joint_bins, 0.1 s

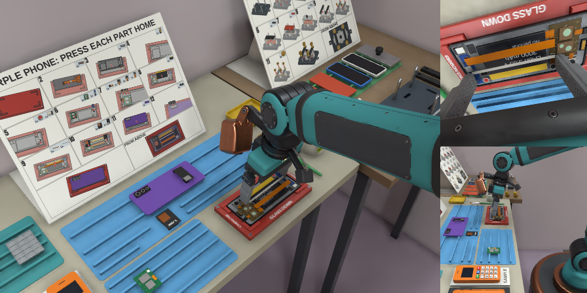R joints 35 -13 126 3 57 -16, 452 -264 23, 16 -7 -98, 36 93 0, 106. Camera 264 336 702, 32 -66 -68, -90 -44 0

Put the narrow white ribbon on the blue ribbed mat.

129 128 128 128 128 127 224
